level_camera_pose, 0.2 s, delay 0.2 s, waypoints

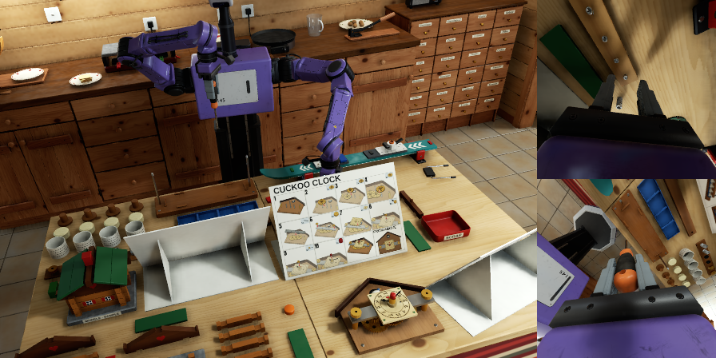R -241 651 1502, 0 100 1, -26 0 -97, 33. L 165 1021 1370, 1 100 1, 39 -1 92, 41. Base. Camera 1078, -4 57 82, 100 6 0
R440663625500600501474500403033 L541755592501600501539499592041 B500500500

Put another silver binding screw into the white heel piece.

R440663625501600501474501403000 L542759592501600500539499592018
